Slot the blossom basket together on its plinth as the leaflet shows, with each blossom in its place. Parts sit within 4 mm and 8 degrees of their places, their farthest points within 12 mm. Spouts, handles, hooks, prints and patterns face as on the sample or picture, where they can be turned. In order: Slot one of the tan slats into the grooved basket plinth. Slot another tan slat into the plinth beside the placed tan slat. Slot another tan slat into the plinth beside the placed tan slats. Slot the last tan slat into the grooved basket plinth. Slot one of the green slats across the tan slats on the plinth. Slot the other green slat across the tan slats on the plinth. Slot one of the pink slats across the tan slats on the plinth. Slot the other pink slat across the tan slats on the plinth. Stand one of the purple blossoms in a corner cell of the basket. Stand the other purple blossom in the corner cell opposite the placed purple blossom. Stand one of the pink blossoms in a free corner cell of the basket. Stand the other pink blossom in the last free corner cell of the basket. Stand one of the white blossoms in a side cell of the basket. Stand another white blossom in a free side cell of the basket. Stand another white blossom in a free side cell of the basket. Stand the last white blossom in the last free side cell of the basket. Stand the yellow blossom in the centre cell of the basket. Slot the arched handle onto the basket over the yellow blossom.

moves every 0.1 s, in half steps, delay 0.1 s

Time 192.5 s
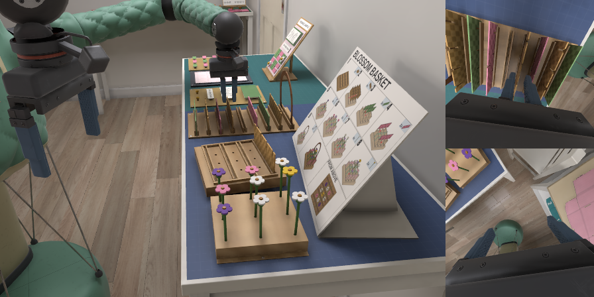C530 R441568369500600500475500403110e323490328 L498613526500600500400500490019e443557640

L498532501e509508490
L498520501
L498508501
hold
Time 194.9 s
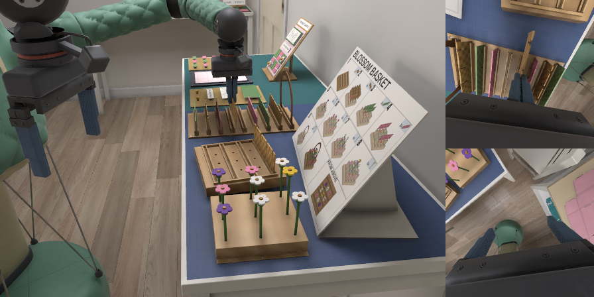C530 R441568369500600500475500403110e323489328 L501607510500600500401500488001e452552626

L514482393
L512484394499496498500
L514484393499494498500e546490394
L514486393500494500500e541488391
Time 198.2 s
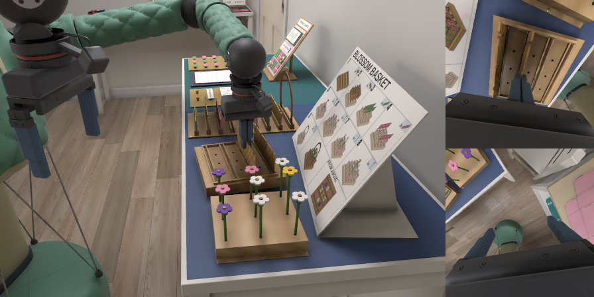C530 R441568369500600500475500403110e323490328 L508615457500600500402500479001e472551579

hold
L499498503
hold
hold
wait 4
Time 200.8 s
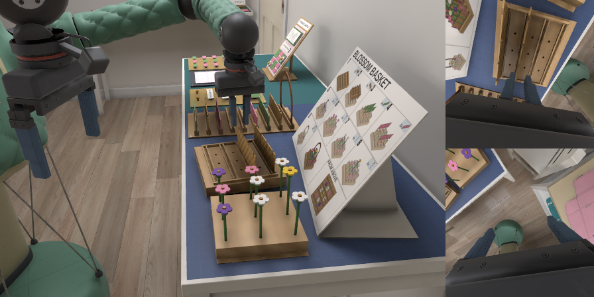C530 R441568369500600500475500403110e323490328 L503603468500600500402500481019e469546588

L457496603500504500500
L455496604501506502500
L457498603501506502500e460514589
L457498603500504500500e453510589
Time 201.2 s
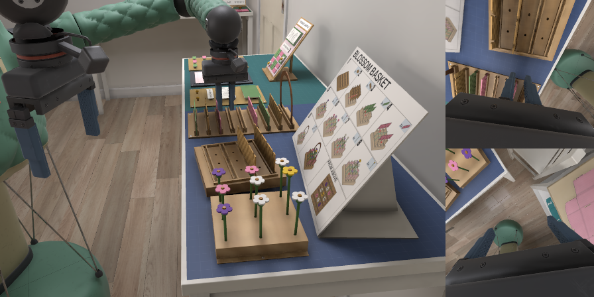C530 R441568369500600500475500403110e323490328 L495602489500600500401500485019e461548608

L455498604500504500500e449512589
L454500606501506502500e445520590
L457506603e445524584
L459514598500504500500e442524581
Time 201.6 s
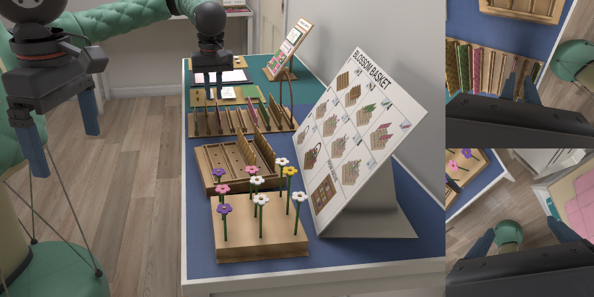C530 R441568369500600500475500403110e323490328 L486603510500600500401500488019e450550628

L466526578500504500500e451522562
L477534552e470522538
L488530524
L497520508
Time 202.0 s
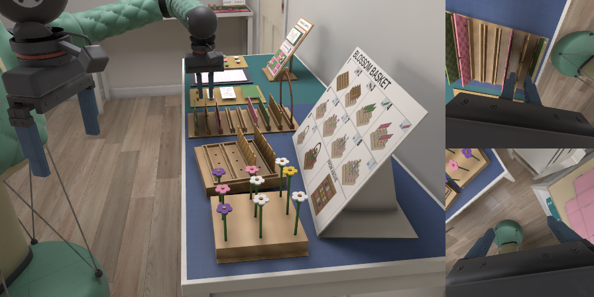C530 R441568369500600500475500403110e323490328 L480609524500600499401500490019e439554643

L498510501
hold
hold
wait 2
L497498499
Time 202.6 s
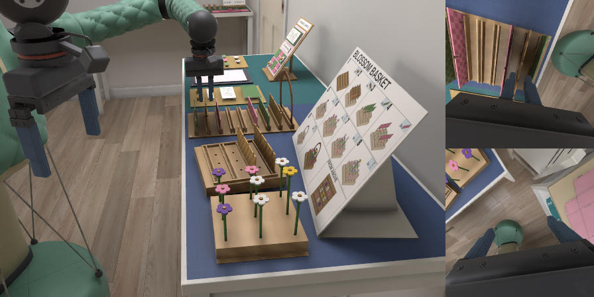C530 R441568369500600500475500403110e323490328 L480611525500600500401500490019e438556644

L499498496
hold
L497496499
hold
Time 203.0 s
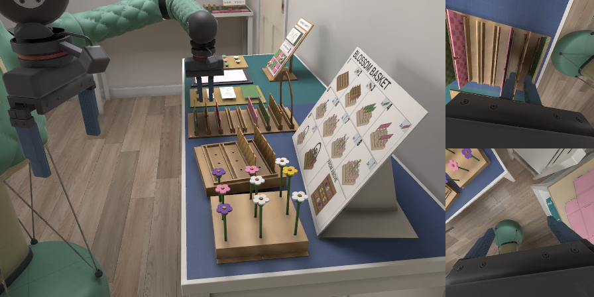C530 R441568369500600500475500403110e323490328 L480611524500600500401500490019e439555644

hold
L499508498
L499522498
L499534498
L498540501
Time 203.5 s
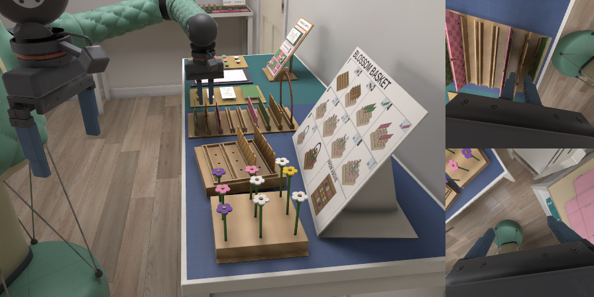C530 R441568369500600500475500403110e323490328 L480614524500600500401500490019e439556643

L498534501
L498522501
L498508501
hold
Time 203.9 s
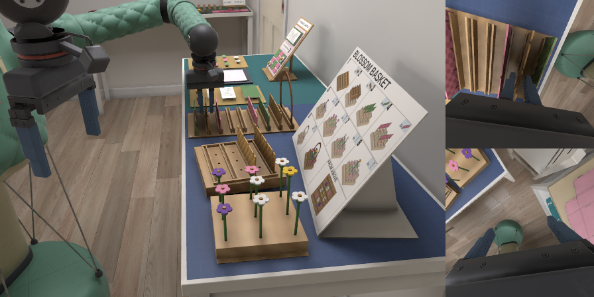C530 R441568369500600500475500403110e323490328 L480621524500600500401500490019e439559643

hold
L498498501500500500481
hold
hold
hold
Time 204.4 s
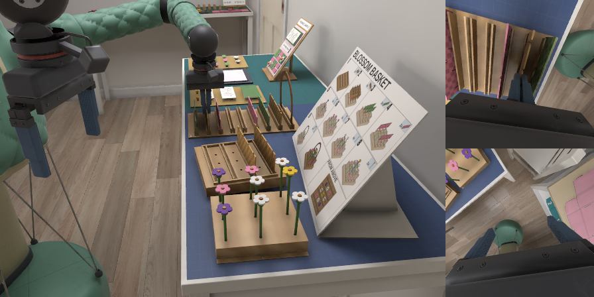C530 R441568369500600500475500403110e323490328 L480621524500600500401500490002e439560643

hold
hold
L498482501
L499466498
L502450488e512476482
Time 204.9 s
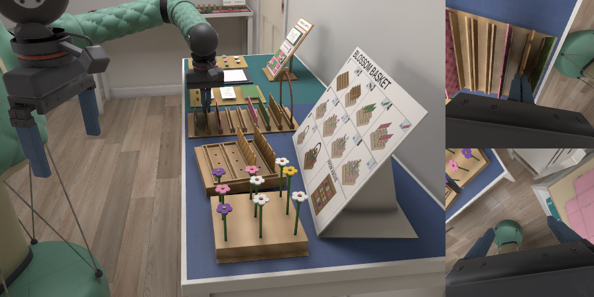C530 R441568369500600500475500403110e323490328 L480619524500600500401500490001e439559644

L504446473
L511448442500498500500
L518460415500496500500
L524470396502494499500
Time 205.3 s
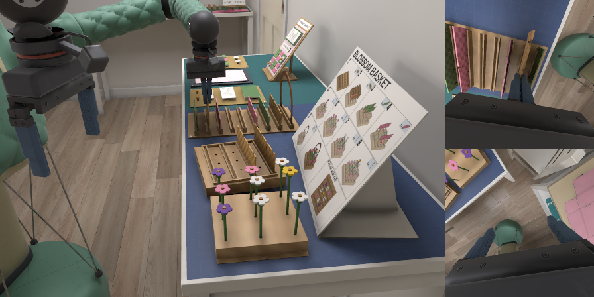C530 R441567369500600500475500403110e323490328 L482609516500600500401500489001e443554639

L523480394500494500500e567478398
L523484394500496500500e561478399
L523482394499496498500e558484396
L523484394499496498500e554488391
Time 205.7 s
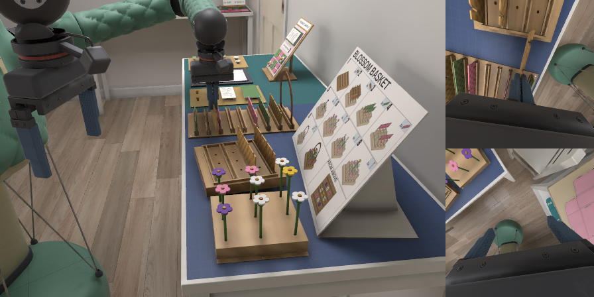C530 R441568369500600500475500403110e323490328 L487605494500600500401500486001e456549619

L525484394499494498500
L525488394500494500500
L525490394498494501500
L523498401e534500394
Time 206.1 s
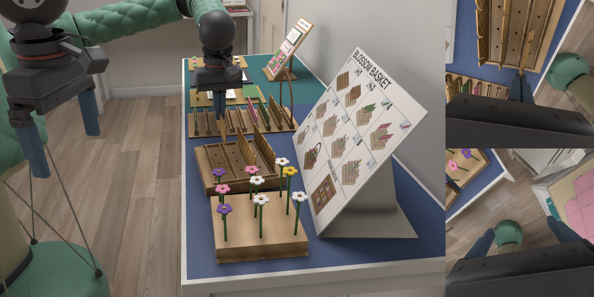C530 R441568369500600500475500403110e323490328 L492603472499600501402500482001e465546598

L521506410499496498500e527502405
L512522437e521512427
L506534467e515524456
L503534490e508522482
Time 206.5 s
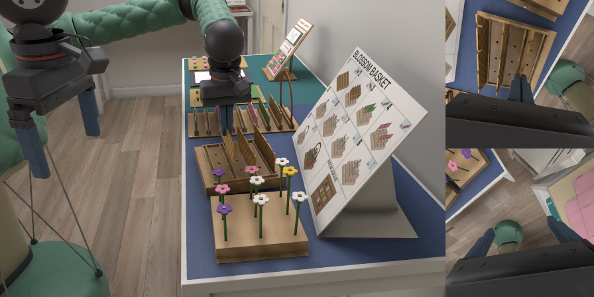C530 R441568369500600500475500403110e323489328 L496606455500600501402500479001e470546580

L500522500e506520489
hold
L499500503
hold
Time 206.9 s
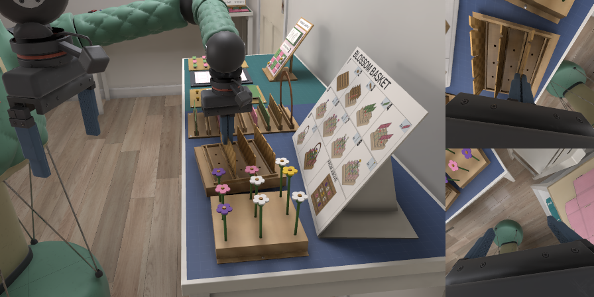C530 R441568369500600500475500403110e323489328 L496610454500600500402500479001e471548578

hold
hold
hold
L498496505
L498496507
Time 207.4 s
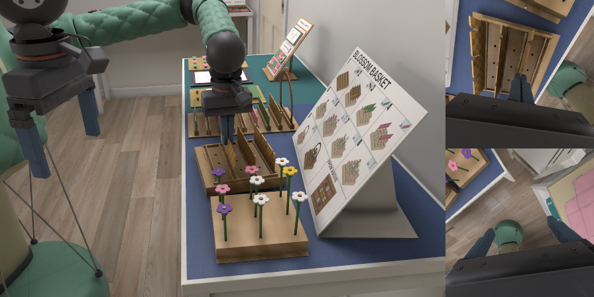C530 R441568369500600500475500403110e323489328 L497611454500600500402500480001e471549578

hold
hold
hold
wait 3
L498506501
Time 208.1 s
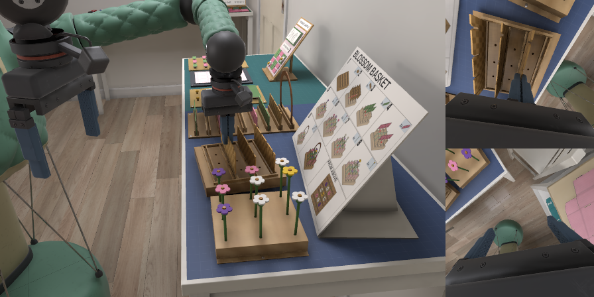C530 R441568369500600500475500403110e323489328 L497611455500600500402500480001e471549579

L498514501
L498518501498498501500
L498514501
L499514503
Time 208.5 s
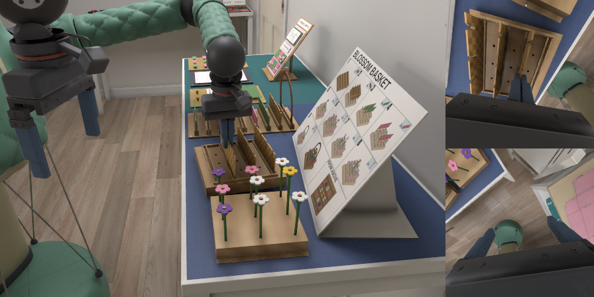C530 R441568369500600500475500403110e323489328 L497614455500600500402500479001e472550579

L499510503
L497508503
hold
hold
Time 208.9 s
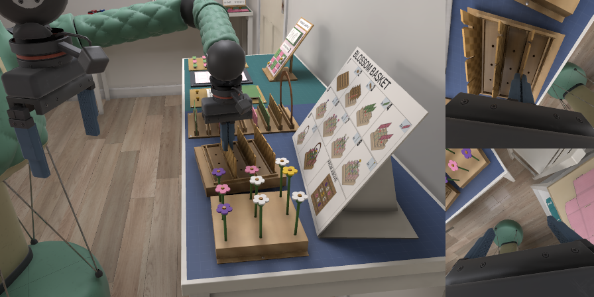C530 R441568369500600500475500403110e323489328 L496615455500600500402500479001e472551579

L499498503
hold
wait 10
L499498503500500500518
hold
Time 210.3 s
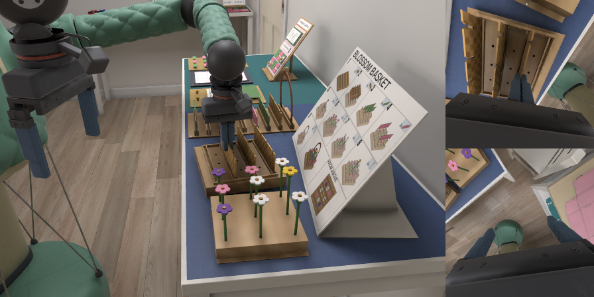C530 R441568369500600500475500403110e323489328 L497615455500600500402500479001e472552579

hold
hold
L498494501
L498484501
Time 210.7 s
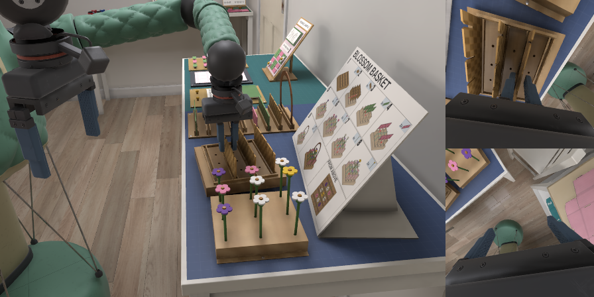C530 R441568369500600500475500403110e323489328 L497615455500600500402500479019e472552579

L497470503500500500497
L500456506502500499500
L506450515
L522452539509502501500
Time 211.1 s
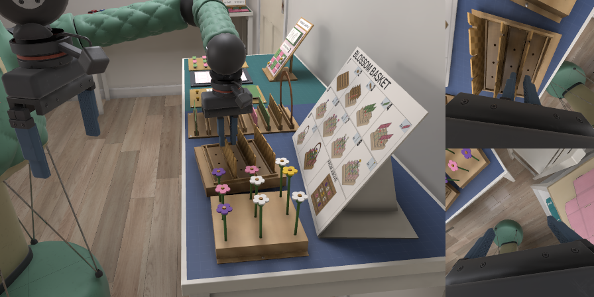C530 R441568369500600500475500403110e323489328 L497610455500600500402500479016e471549579

L537462567517504504500e494480511
L549476586521506505500e493484516
L557486596521506505500e493490520
L559494601523504504500e494494517
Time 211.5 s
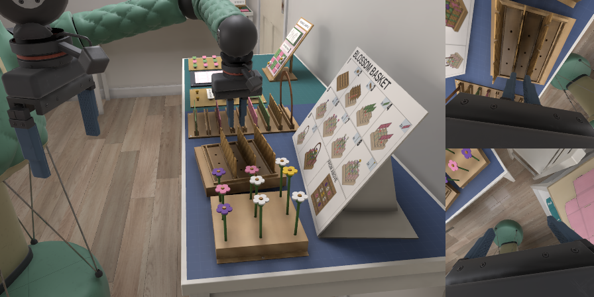C530 R441568369500600500475500403110e323489328 L504603466498600510402500481016e470545583

L559494599523504504500e495492510
L559496599525506503500
L558496598525506503500e497496508
L559496599525504503500e492470501
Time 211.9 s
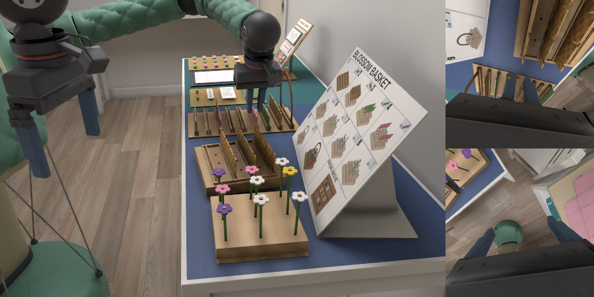C530 R441568369500600500475500403110e323490328 L516602486496597526401500485016e468542588

L558496598523504504500e490450491
L557500596522506502500e490450487
L553510591522506502500e497476486
L540522570517504500500
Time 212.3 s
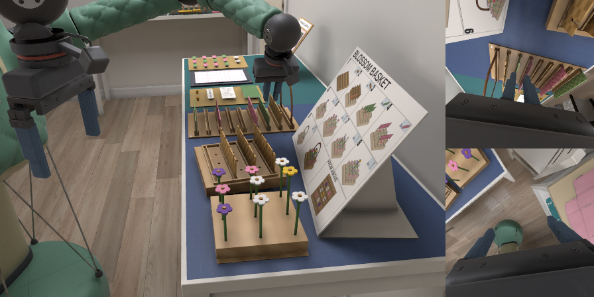C530 R441568369500600500475500403110e323489328 L528603506494591541401499488016e465534590

L528534549513502499500
L513530523506502500500
L504522509
hold
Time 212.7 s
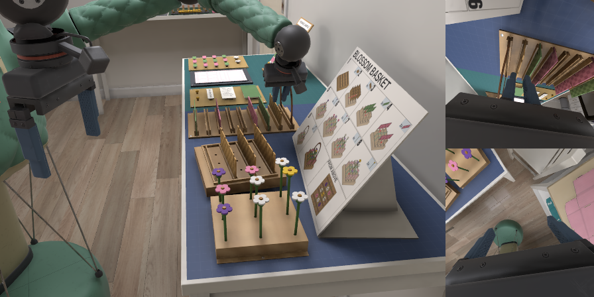C530 R441568369500600500475500403110e323490328 L535609517495587550401500490016e465535590

hold
L498498501
hold
hold
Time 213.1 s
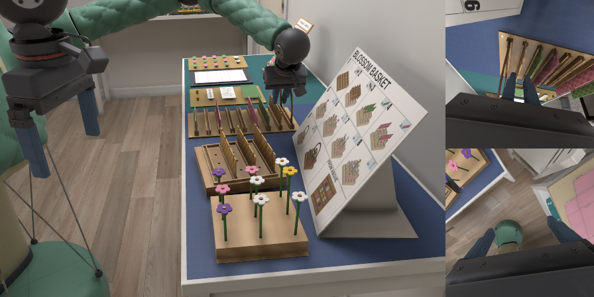C530 R441568369500600500475500403110e323490328 L535610517495587550400500490016e465535590

hold
hold
L498498501
hold
hold
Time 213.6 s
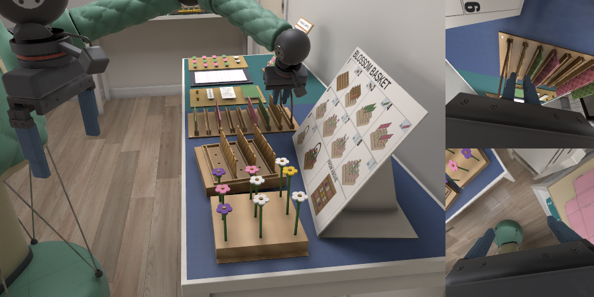C530 R441568369500600500475500403110e323490328 L535610516495587550400500490016e465535590

hold
L498508501
L498520501
L499534503
L499540503e512524482
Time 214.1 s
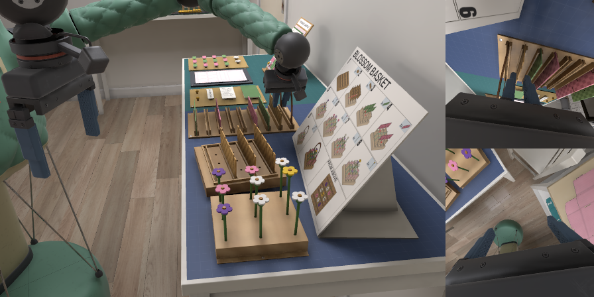C530 R441568369500600500475500403110e323490328 L535613516495587550400500490016e466536590

L499534503
L498520501
L499508503
hold
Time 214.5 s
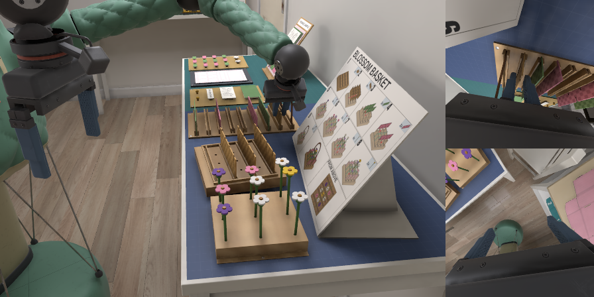C530 R441568369500600500475500403110e323489328 L535620516495587550400500490016e467539589

L499498503
L498498501500500500484
hold
hold
hold
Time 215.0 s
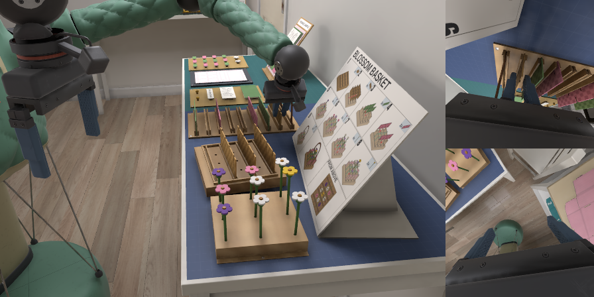C530 R441568369500600500475500403110e323489328 L535620516495586550400500490006e467540589

hold
hold
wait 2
L497482503
L497462503
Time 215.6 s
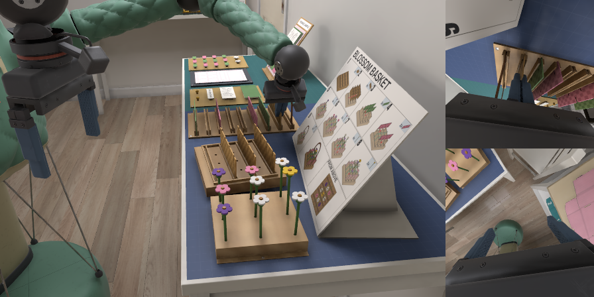C530 R441568369500600500475500403110e323489328 L535620516495586550400500490002e467540589

L495436498
L490420487e497472482
L477412464500498500500e496462469
L462418442e501460452
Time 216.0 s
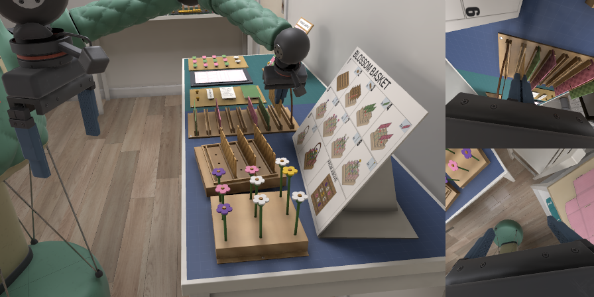C530 R441568369500600500475500403110e322490328 L534607514495587550400500490002e465535590

L450436423500496500500e500446434
L443454411500496500500e502450422
L441470405500496500500e508474422
L439482406500496500500e512494427
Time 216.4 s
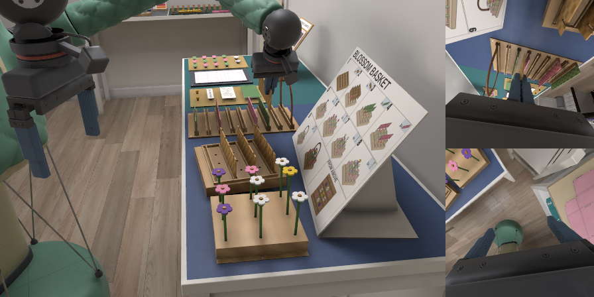C530 R441568369500600500475500403110e323489328 L524595498494586550401500488002e464523580

L438486402498494501500e511492418
L438488404e500470408
L438488404500496500500e497470405
L436484403500496500500e499482406
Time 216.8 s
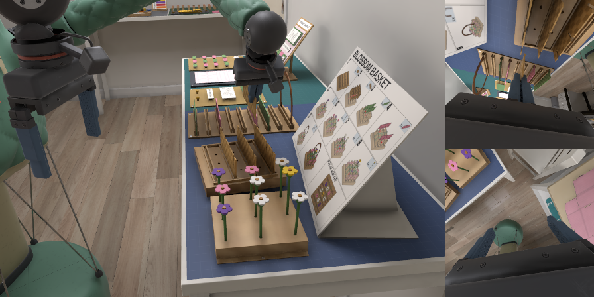C530 R441568369500600500475500403110e323489328 L512593478492587549401500485002e464518566

L438488402498496501500e503500411
L441492405498496501500e502506413
L442500407500496500500e503512411
L439512406500496500500e505520408
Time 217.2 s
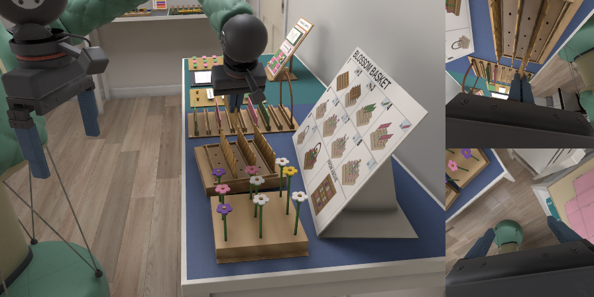C530 R441568369500600500475500403110e323489328 L499591457491587549402500482002e463514549

L445536416500496500500e506532416
L452558428498496501500e510544421
L471570458e512548444
L484570482e515548462
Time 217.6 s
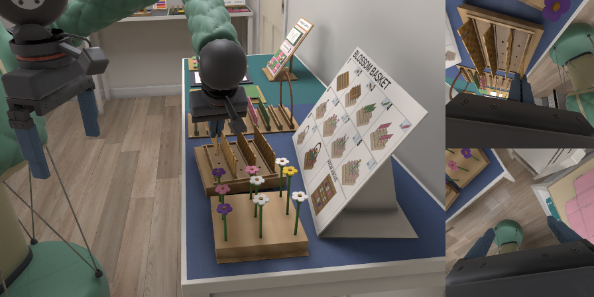C530 R441568369500600500475500403110e323489328 L489600441490586549402500479002e463517534

L495550498
L499526503
L499510503
hold
